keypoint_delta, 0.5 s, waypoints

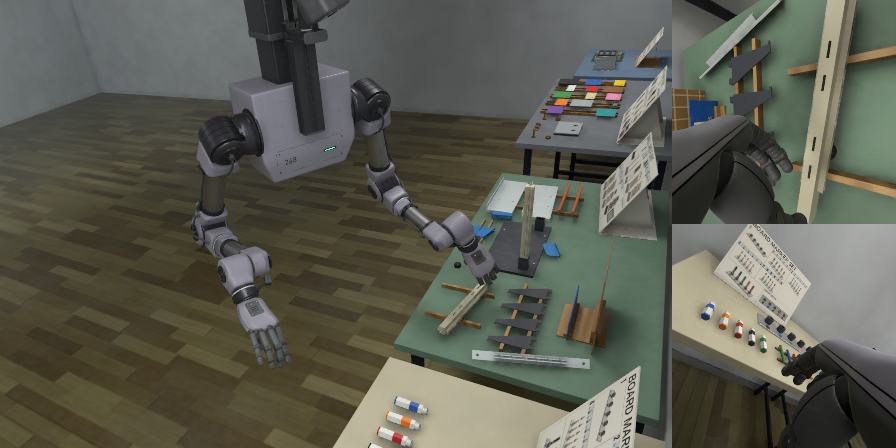R -248 870 949, 4 96 -28, 59 -25 -77, 96, tips 15 -12 123, 26 105 124, 5 106 125, -16 106 122, -40 102 103. L 355 1006 1390, 24 75 62, -39 -51 76, 42, tips 15 -18 124, 23 -75 126, 5 -75 125, -13 -76 122, -34 -76 109. Base. Camera 1095, -5 49 87, 99 10 0

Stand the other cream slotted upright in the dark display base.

R500500500t500500500i500500500r500500500 L498489511438575415475532410t500500500i500500500r500500500l500500500 B500500500
